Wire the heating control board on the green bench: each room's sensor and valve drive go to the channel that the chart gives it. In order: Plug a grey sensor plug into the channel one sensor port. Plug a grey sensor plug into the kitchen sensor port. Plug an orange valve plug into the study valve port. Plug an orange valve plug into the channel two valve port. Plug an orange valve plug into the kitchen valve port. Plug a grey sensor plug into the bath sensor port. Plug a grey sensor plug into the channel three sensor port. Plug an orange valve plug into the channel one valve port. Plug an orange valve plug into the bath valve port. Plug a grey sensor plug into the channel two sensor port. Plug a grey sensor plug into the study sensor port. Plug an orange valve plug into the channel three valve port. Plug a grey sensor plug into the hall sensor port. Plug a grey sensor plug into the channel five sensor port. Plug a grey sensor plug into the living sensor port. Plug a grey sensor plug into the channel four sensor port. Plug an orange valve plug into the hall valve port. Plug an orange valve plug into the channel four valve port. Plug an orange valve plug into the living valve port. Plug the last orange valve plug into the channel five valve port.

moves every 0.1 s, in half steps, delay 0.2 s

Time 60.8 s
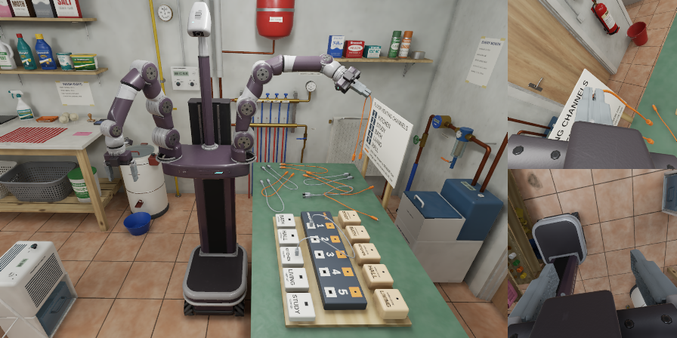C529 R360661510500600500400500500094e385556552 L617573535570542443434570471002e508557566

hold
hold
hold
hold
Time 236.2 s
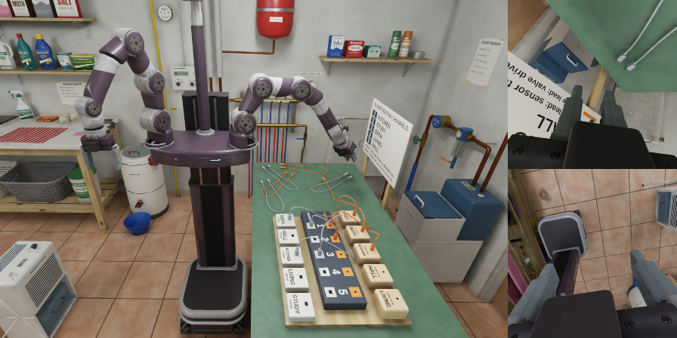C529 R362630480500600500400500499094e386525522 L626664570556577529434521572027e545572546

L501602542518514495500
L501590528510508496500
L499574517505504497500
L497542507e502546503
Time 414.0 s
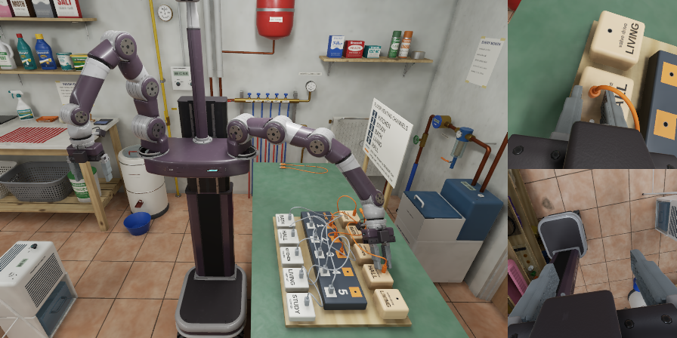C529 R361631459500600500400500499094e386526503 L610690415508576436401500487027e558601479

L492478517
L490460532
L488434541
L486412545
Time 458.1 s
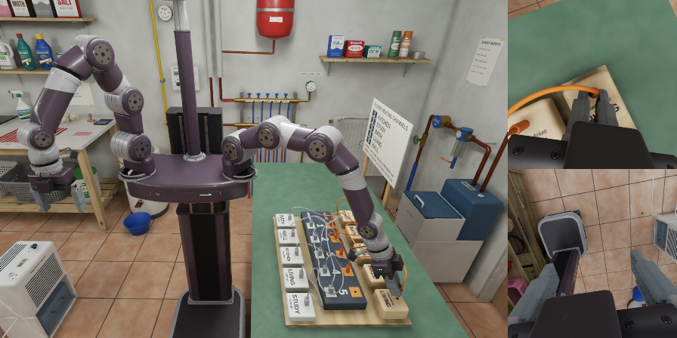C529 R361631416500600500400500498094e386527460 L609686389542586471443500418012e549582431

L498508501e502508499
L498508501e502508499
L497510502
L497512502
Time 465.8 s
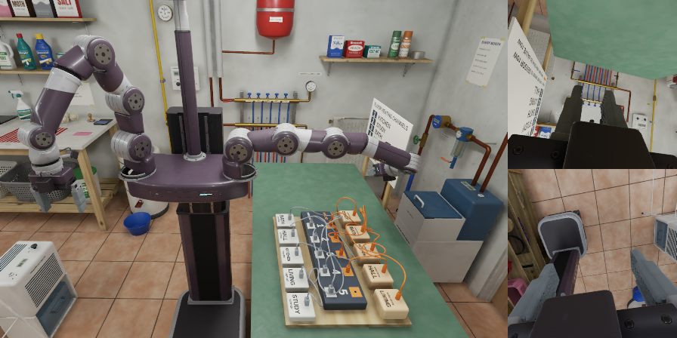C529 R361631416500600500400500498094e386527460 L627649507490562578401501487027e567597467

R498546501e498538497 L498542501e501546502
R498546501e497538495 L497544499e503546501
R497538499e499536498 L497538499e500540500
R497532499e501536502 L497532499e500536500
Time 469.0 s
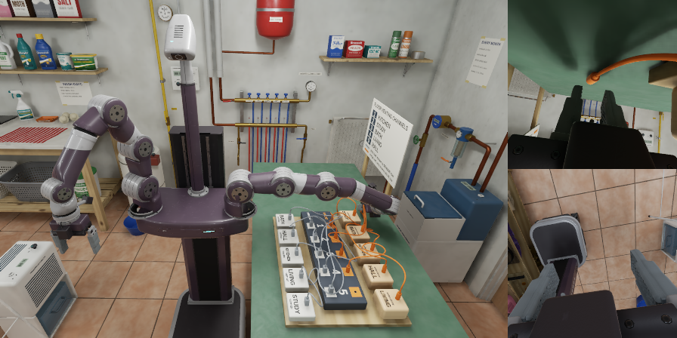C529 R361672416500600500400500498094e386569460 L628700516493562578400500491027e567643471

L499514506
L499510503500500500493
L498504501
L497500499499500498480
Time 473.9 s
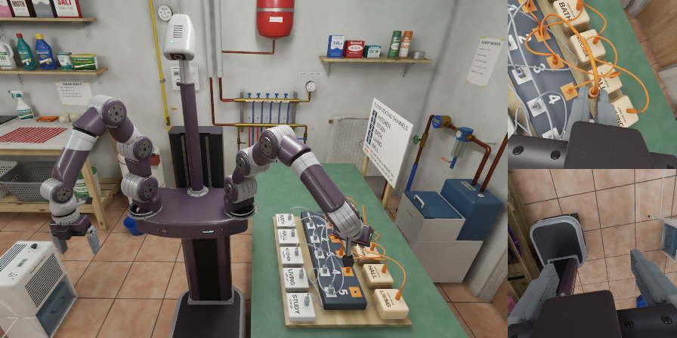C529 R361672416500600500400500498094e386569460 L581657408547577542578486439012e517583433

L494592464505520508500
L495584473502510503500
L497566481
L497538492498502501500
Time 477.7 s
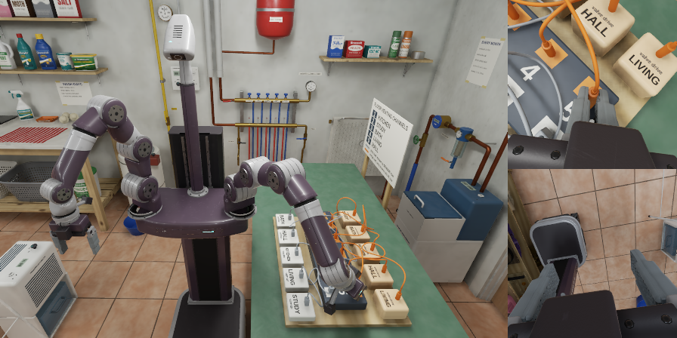C529 R361672416500600500400500498094e386569460 L580690395550578537560500420012e522601418

hold
hold
hold
L499504503
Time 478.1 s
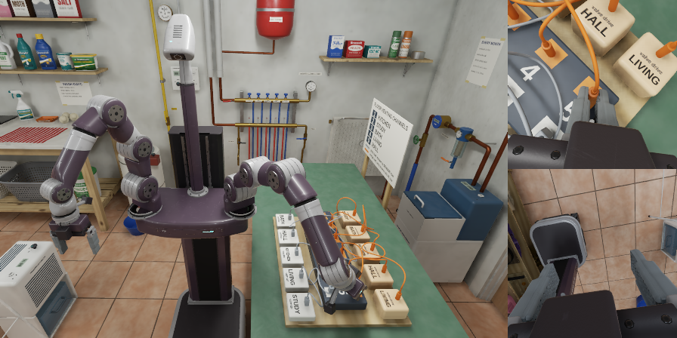C529 R361672416500600500400500498094e386569460 L580690395549579537560500420012e522601419

L498506504
hold
L496504505
L499504506
L502506506
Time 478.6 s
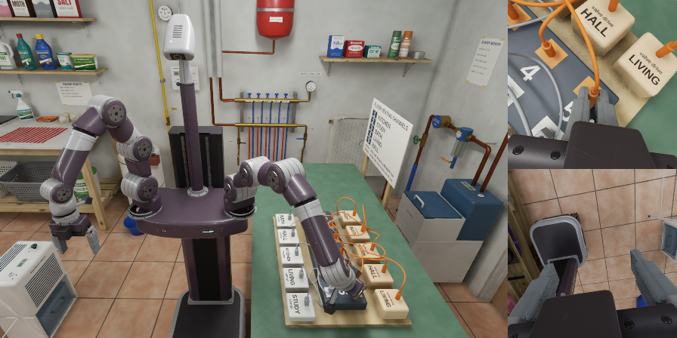C529 R361672416500600500400500498094e386569460 L580690395550579537560500420012e522601419

L500506504
L500504504
L502504503
L504506502
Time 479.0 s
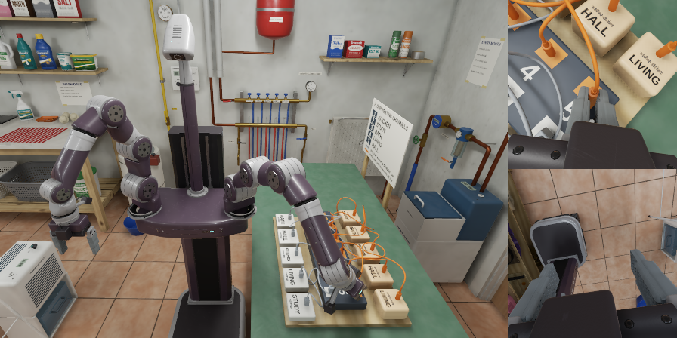C529 R361672416500600500400500498094e386569460 L580690395549579537560500420012e523601419

L503506501
L500504500
hold
L500506500
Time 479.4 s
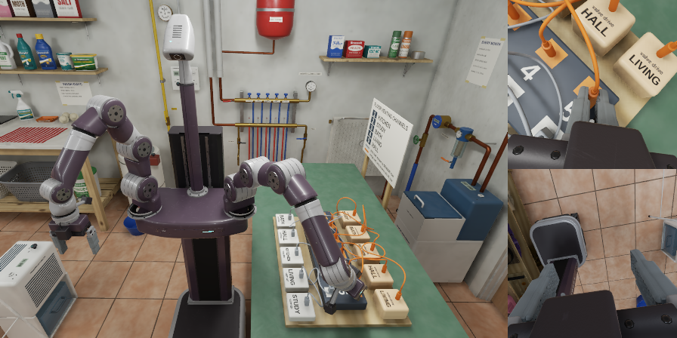C529 R360672416500600500400500498094e386569460 L580690395549579537560500420012e523601418

L497506499
L496506500
L497504502
L495506503
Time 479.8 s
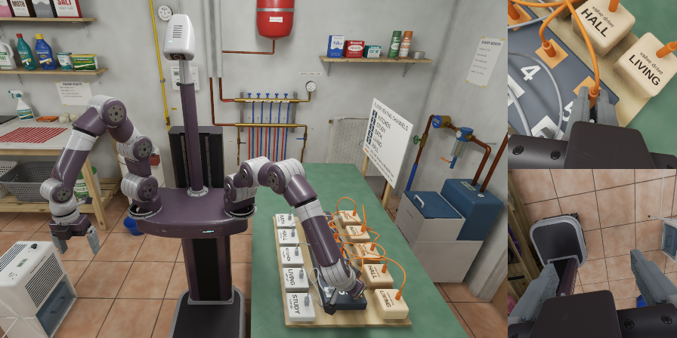C529 R361672416500600500400500498094e386569460 L580690395549579537560500420012e523601418

hold
L496504505
L495504508
hold
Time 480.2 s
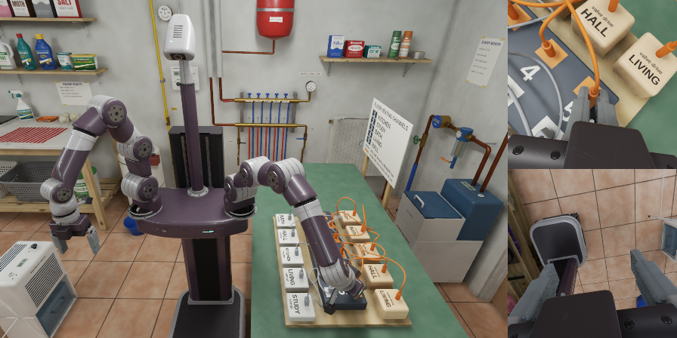C529 R361672416500600500400500498094e386569460 L580690395550578537560500420012e522601418

L500506507
hold
L503504508
L504504507
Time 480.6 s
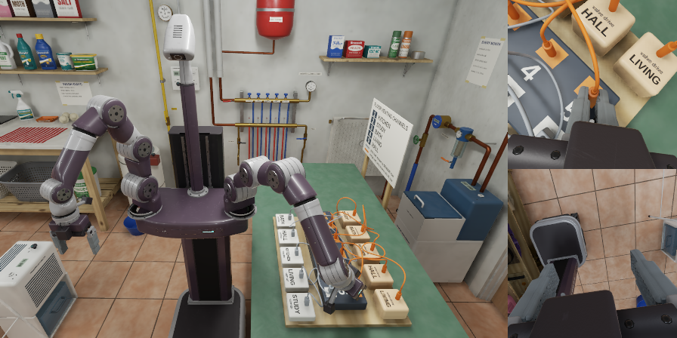C529 R361672416500600500400500498094e386569460 L579690395550579536560499420012e522600419

L508506505
hold
L506504501
L506504498
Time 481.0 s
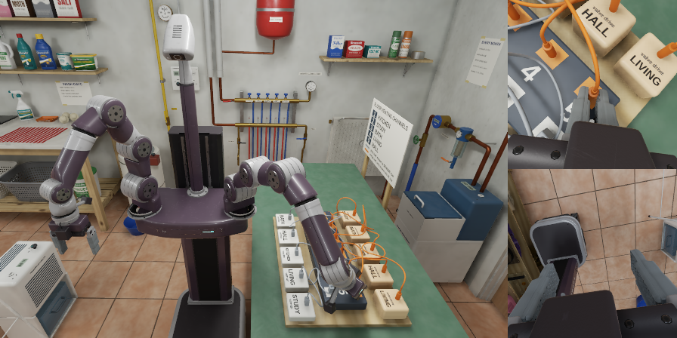C529 R361672416500600500400500498094e386569460 L580690395549579537560500420012e523601419

L505506497
L502506496
L501506494
L500504493
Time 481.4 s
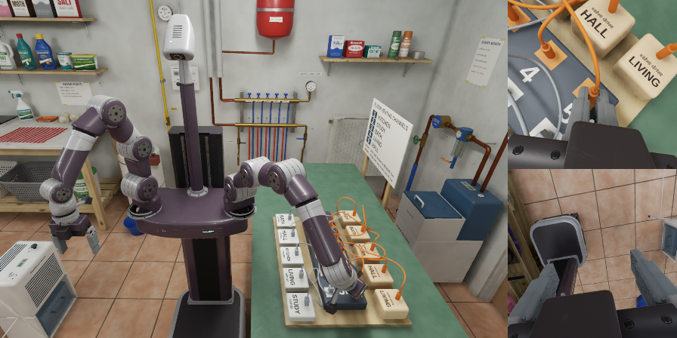C529 R361672416500600500400500498094e386569460 L580690395548579538561501420012e523602418

L497504492
L496504493
L499504498
L501504502497498502500
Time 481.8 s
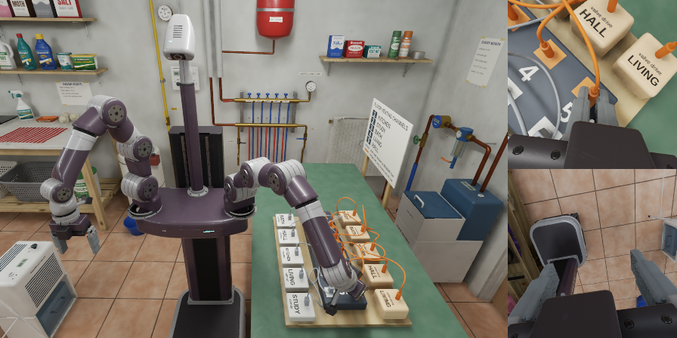C529 R361672416500600500400500498094e386569460 L580690394549579538560501420012e523602418

hold
L501504502498498501500
L500504500500498500500
L498504501
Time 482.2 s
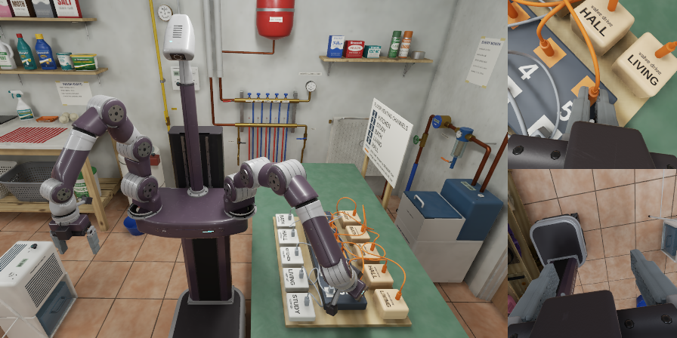C529 R361672416500600500400500498094e386569460 L580690394548579537561500421012e523602418

L494504502
L492504503
L490504504
L489504505
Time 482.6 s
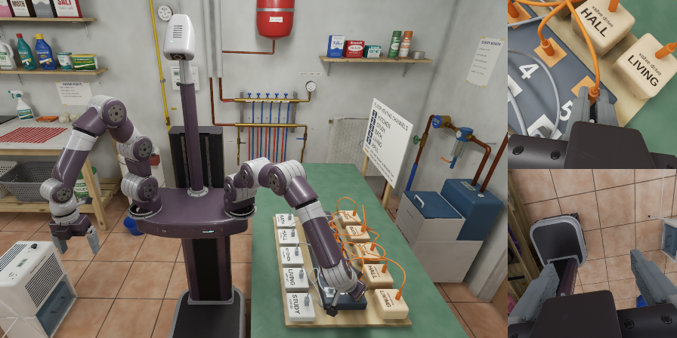C529 R361672416500600500400500498094e386569460 L580690394549579538562500421012e523602418

L489504505
L492504505
L495504508
L496504509
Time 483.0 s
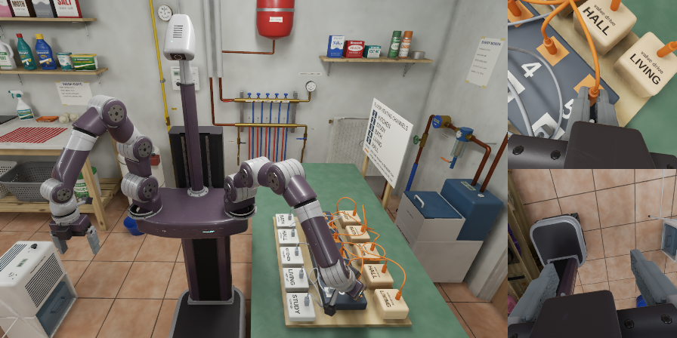C529 R361672416500600500400500498094e386569460 L579690394549579538562499421012e522601418

hold
L499506510
L500504512
L501504513
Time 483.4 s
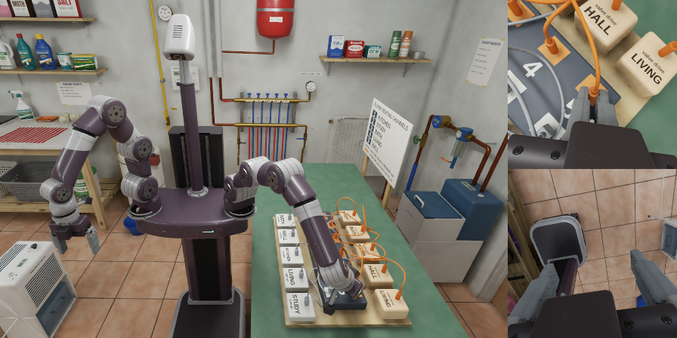C529 R361672416500600500400500498094e386569460 L579690395549579537562499421012e522601418

L503506512
L505506508501498502500
L507504507
L508504505
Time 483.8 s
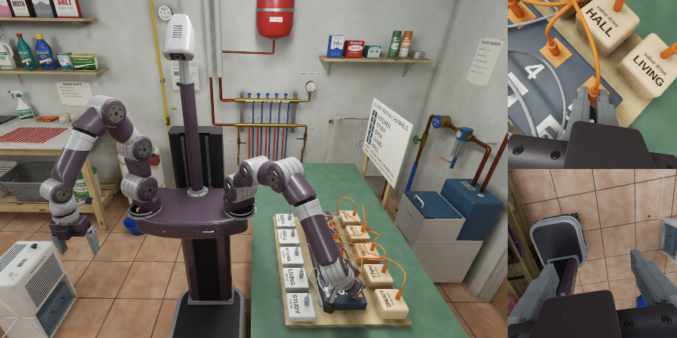C529 R361672416500600500400500498094e386569460 L579690396548579537562499421012e522600419

L507506503
L508506502
L510504501
L509504499
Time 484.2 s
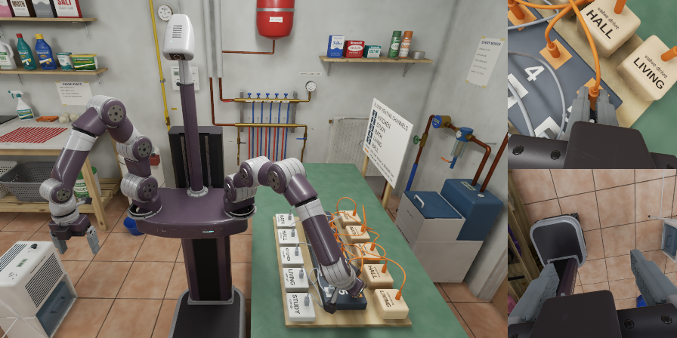C529 R360672416500600500400500498094e386569460 L579690396547579538563500422012e523601419

L507506496
hold
L504506495
L502504499
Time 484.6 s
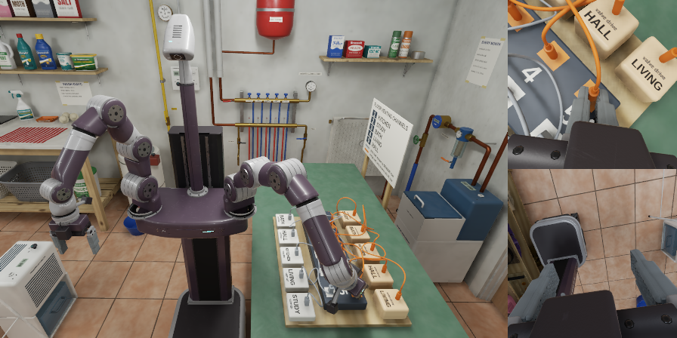C529 R361672416500600500400500498094e386569460 L580690396547579538562500422012e524602418

L500504500498498501500
L498504501
L498506501498498501500
L498504501498498501500
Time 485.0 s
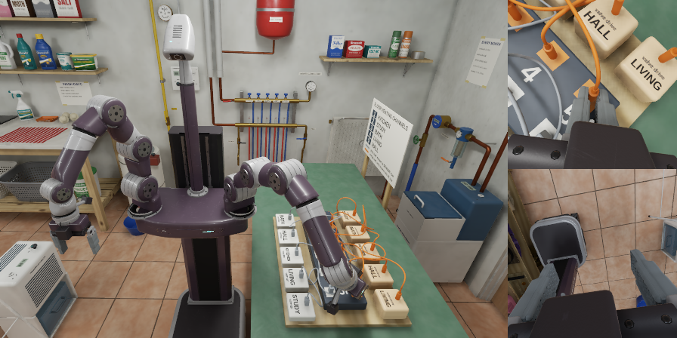C529 R361672416500600500400500498094e386569460 L581690396547579539563501422012e524602418

L499504498
L498504497
L498504494
L497504492
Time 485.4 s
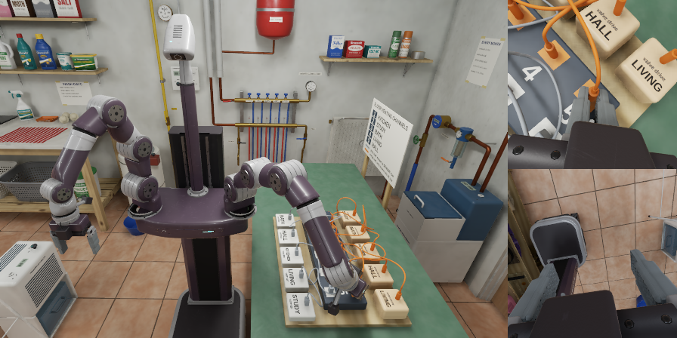C529 R361672416500600500400500498094e386569460 L581690396547579540564501423012e524602418

L499504491
hold
L498504497
L497504499497498499500
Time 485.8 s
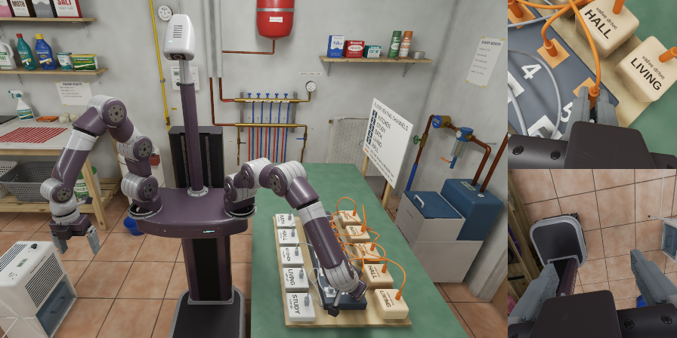C529 R361672416500600500400500498094e386569460 L580690395547579540564501424012e524603417

L498504501
L498504501498498501500
hold
hold
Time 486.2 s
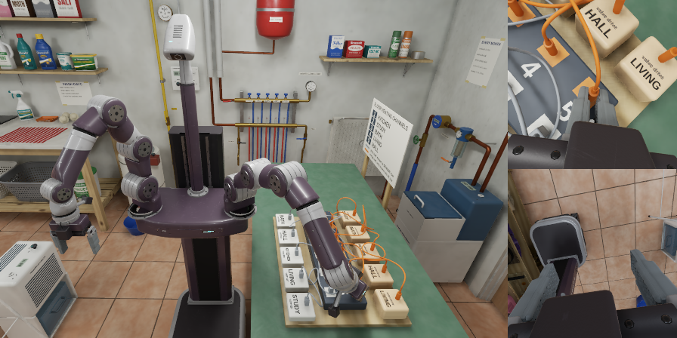C529 R361672416500600500400500498094e386569460 L580690395547579540565500424012e523603417

L497504499
L498504497
L497504495
L495504496
L494504494
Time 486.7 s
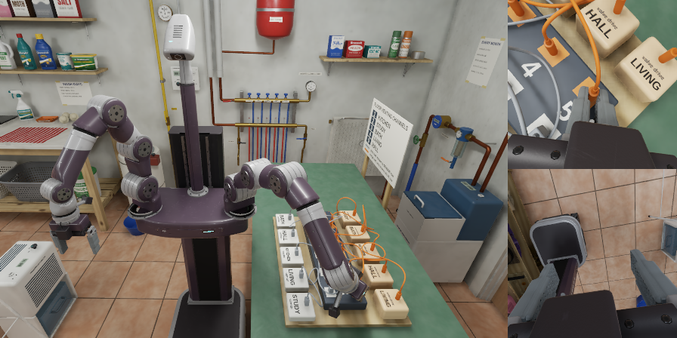C529 R361672416500600500400500498094e386569460 L580690395547578541566500425012e524603417

L494504494
L492504495
hold
L494504502
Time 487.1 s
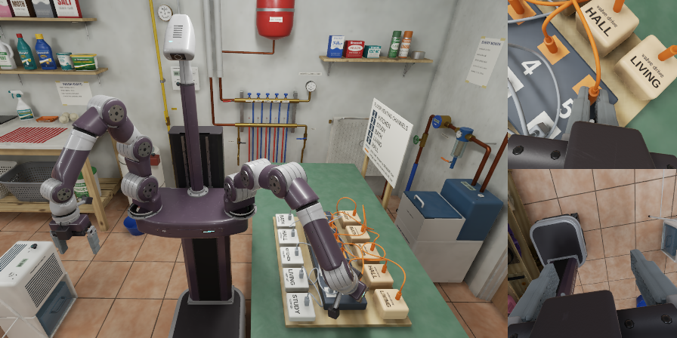C529 R361672416500600500400500498094e386569460 L580690394547578541566500424012e523604417

L495502503
L493504504
L493504504
L492504505
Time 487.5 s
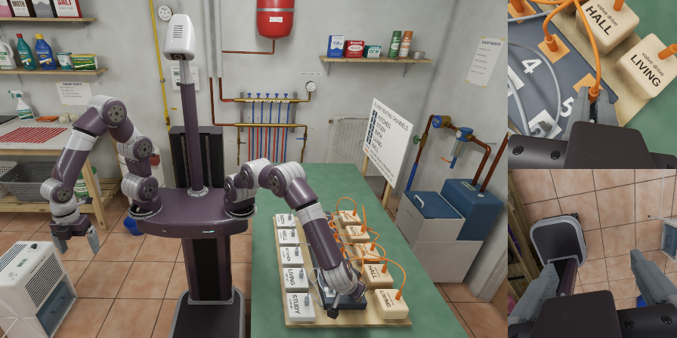C529 R361672416500600500400500498094e386569460 L579690394547579540565500424012e523603417

L493504507
L494504509
L495504510
L495504510
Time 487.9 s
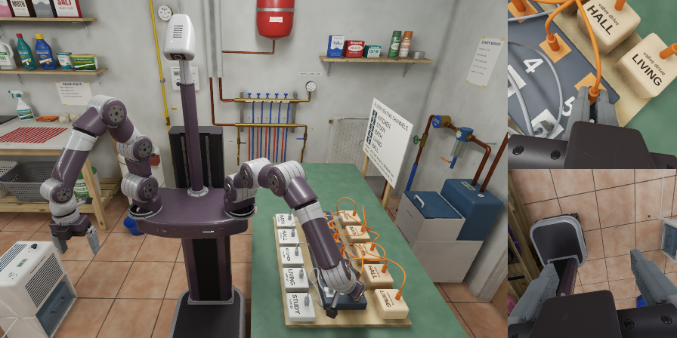C529 R361672416500600500400500498094e386569460 L579690394547579540565499424012e522602417

L497504511
L499504513
hold
L501504509
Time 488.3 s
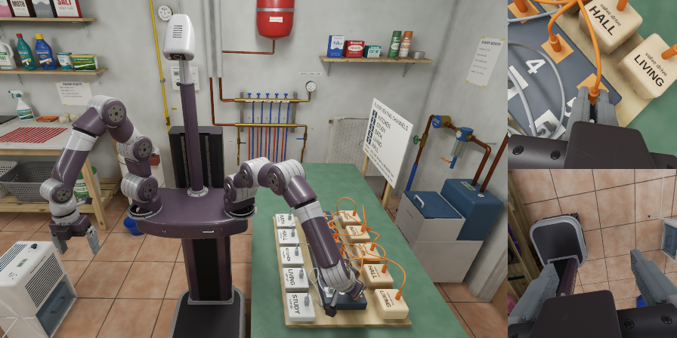C529 R361672416500600500400500498094e386569460 L578690395547579539565499424012e522602418

L501506509
L503506508
L504506510
hold
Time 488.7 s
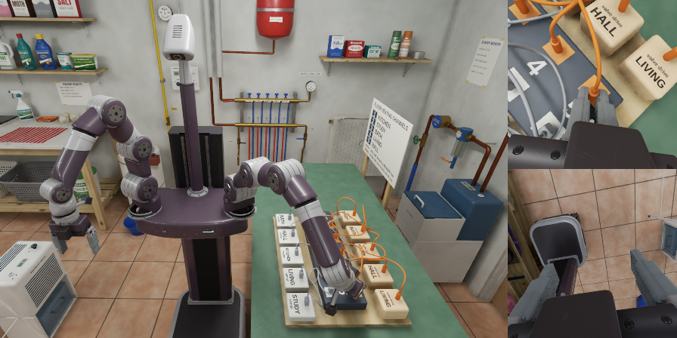C529 R361672416500600500400500498094e386569460 L578690396547579539565499424012e523601418

L505506508
hold
L507506507
hold
